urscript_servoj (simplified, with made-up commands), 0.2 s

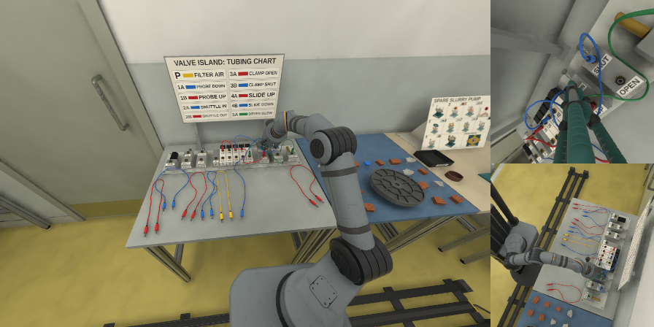R joints 61 -73 41 71 -5 39 12, 734 0 72, 55 16 -82, -14 -95 -28, 14. Torso joints 596. Base. Head -5 44. Camera 22 161 634, 72 -6 -69, -9 -100 0
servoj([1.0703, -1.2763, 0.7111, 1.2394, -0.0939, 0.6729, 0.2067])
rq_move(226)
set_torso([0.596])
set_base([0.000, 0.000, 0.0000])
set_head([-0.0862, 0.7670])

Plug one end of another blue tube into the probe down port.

servoj([1.0675, -1.2756, 0.7098, 1.2387, -0.0968, 0.6747, 0.2099])
rq_move(200)
set_base([0.000, 0.000, 0.0001])
